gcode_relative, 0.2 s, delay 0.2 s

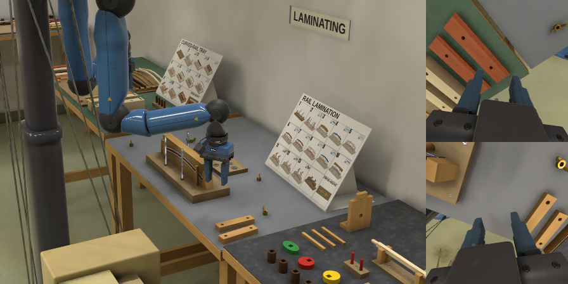R 324 -385 116, 0 1 -100, 59 -81 -1, 44. L 337 432 197, 8 6 -99, -78 -62 -10, 44. Base. Camera -539 -1961 935, 44 82 -36, 88 -47 1

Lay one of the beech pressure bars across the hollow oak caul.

T1 G91 G1 X-3.9 Y-42.7 Z-13.5 A0.1 B0.2 C-8.0 S43.7
